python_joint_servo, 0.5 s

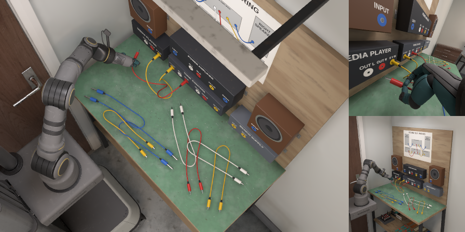R joints -23 33 14 95 109 -65 -17, 557 152 112, 56 4 -83, 21 -97 9, 0, tips 13 29 91, 16 41 92, 6 38 52. Torso joints 538. Base. Camera 93 -588 1593, 26 28 -92, 74 -68 0
arm.servo_j([-0.402, 0.572, 0.243, 1.667, 1.910, -1.129, -0.297])
arm.gripper.move(0.000)
arm.move_thumb(0.013, 0.029, 0.091)
arm.move_index(0.016, 0.041, 0.092)
arm.move_middle(0.006, 0.038, 0.052)
torso.move(0.538)
base.move(0.000, 0.000, 0.000)

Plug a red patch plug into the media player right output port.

arm.servo_j([-0.366, 0.705, 0.266, 1.371, 2.125, -1.319, -0.396])
arm.move_thumb(0.016, 0.039, 0.086)
arm.move_index(0.018, 0.032, 0.085)
